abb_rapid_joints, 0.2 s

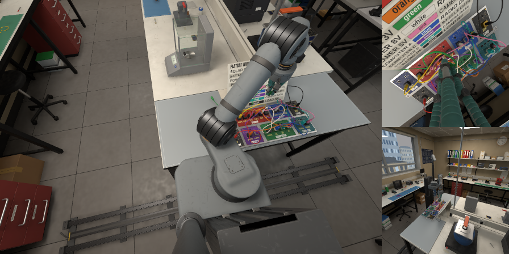R joints -13 68 41 85 -19 50 -75, 471 -370 1068, 5 -19 -98, 17 -97 20, 15. Torso joints 894. Base. Camera 3 157 1709, 46 -8 -89, -17 -98 0
MoveAbsJ [-12.6,67.6,40.9,85.2,-19.0,50.5,-74.5], vmax, fine, tool0;
g_MoveTo 15.4;
Set_torso [894.3];
Set_base [0.0,0.0,0.0];

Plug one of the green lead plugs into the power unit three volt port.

MoveAbsJ [-16.3,69.9,42.3,83.7,-26.3,49.0,-54.5], vmax, fine, tool0;
g_MoveTo 10.2;
